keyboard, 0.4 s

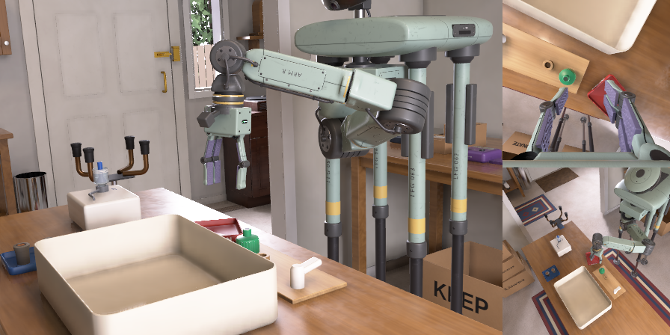R -64 269 1185, -8 100 -3, -82 -4 57, 61. Base. Camera 426, -1 20 98, 100 5 0

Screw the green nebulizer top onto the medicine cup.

> d33 f44 s29 i2 q7 l3
